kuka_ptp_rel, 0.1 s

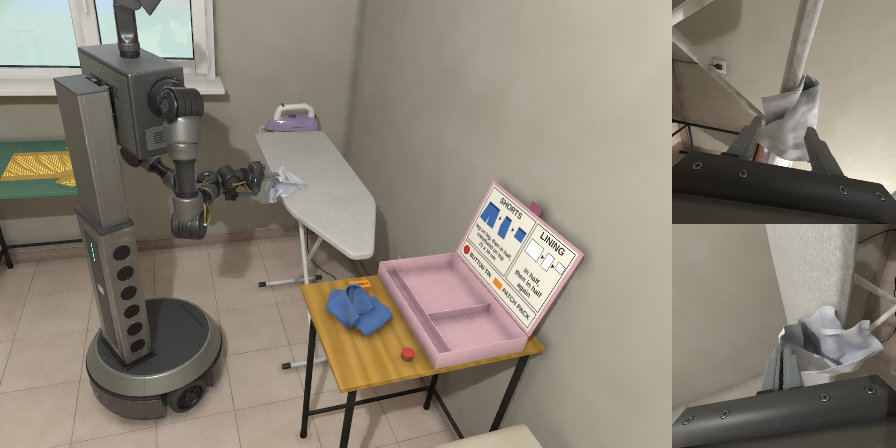R joints -9 11 -40 118 52 -21 -95, 484 -205 163, 97 -13 -19, -18 9 -98, 2. L joints 11 7 -73 75 38 6 -69, 476 -75 62, 83 -56 0, 0 0 100, 59. Torso joints 854. Base. Camera -648 -1543 1049, 64 56 -53, 70 -71 9

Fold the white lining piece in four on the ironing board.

R: PTP_REL {A1 -0.05, A2 -0.08, A3 -0.03, A4 -0.03, A5 0.01, A6 0.11, A7 -0.08}
R: GRIP(0.2)
L: PTP_REL {A1 -0.04, A2 0.04, A3 0.00, A4 -0.01, A5 0.02, A6 0.09, A7 0.04}
